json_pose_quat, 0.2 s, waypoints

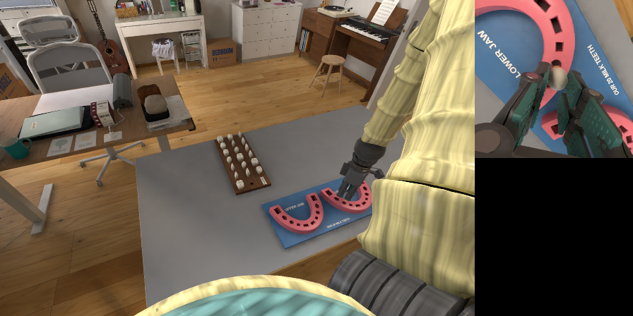R 361 -666 101, -1 0 -100, -49 87 0, 20. Base. Head -30 45. Camera 120 -42 810, 61 -35 -71, -50 -87 0
{"arm": {"position": [0.361, -0.666, 0.101], "rotation": [0.007, 0.252, -0.968, 0.000], "gripper": 0.020}, "base": [0.000, 0.000, 0.000], "head": [-0.523, 0.784]}

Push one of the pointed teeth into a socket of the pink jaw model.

{"arm": {"position": [0.361, -0.667, 0.084], "rotation": [0.006, 0.252, -0.968, 0.001], "gripper": 0.000}, "head": [-0.525, 0.784]}
